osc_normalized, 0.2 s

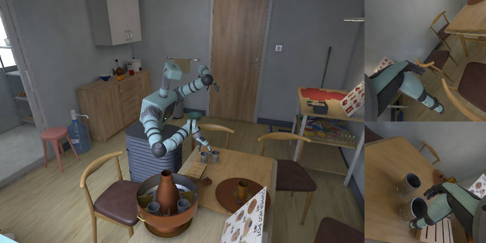R 499 -217 844, 0 0 -100, 96 -29 0, 66, tips 13 0 105, 18 78 105, 3 79 105. L 350 446 1068, 0 0 -100, -100 9 0, 81, tips 13 10 103, 18 -89 104, 3 -90 105. Base. Camera 876 -1447 1658, -36 83 -42, 92 39 -1

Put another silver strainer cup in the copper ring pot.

[0.002, 0.003, -0.076, 0.000, 0.000, 0.000, -0.63, 0.000, 0.000, 0.000, 0.000, 0.000, 0.000, 0.000, 0.000, 0.000, 0.000, 0.000, 0.000, 0.000, 0.000, 0.000, -1.00, 0.000, 0.000, 0.000, 0.000, 0.000, 0.000, 0.000, 0.000, 0.000, 0.000, 0.000, 0.000]
